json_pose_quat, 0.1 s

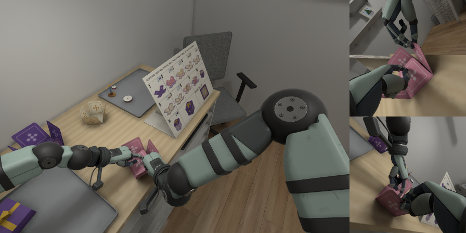R 392 132 76, 26 24 -93, 74 57 36, 0, tips 12 33 104, 20 41 105, 4 43 105, -9 36 47. L 420 221 27, 9 -10 -99, -69 71 -14, 0, tips 28 -65 79, 24 -93 101, 4 -34 54, -8 -31 50. Base. Camera 134 12 611, 69 8 -72, 12 -99 0
{"right": {"position": [0.392, 0.132, 0.076], "rotation": [0.065, 0.431, 0.884, 0.170], "gripper": 0.000, "thumb": [0.012, 0.033, 0.104], "index": [0.020, 0.041, 0.105], "middle": [0.004, 0.043, 0.105], "ring": [-0.009, 0.036, 0.047]}, "left": {"position": [0.420, 0.221, 0.027], "rotation": [0.026, -0.375, 0.924, -0.063], "gripper": 0.000, "thumb": [0.028, -0.065, 0.079], "index": [0.024, -0.093, 0.101], "middle": [0.004, -0.034, 0.054], "ring": [-0.008, -0.031, 0.050]}, "base": [0.000, 0.000, 0.000]}

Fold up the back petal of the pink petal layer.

{"right": {"thumb": [0.014, 0.044, 0.101], "index": [0.018, 0.035, 0.102], "middle": [0.004, 0.039, 0.103]}, "left": {"position": [0.422, 0.219, 0.013], "rotation": [0.026, -0.375, 0.925, -0.063], "thumb": [0.028, -0.065, 0.080], "index": [0.024, -0.092, 0.101], "middle": [0.004, -0.033, 0.054]}}
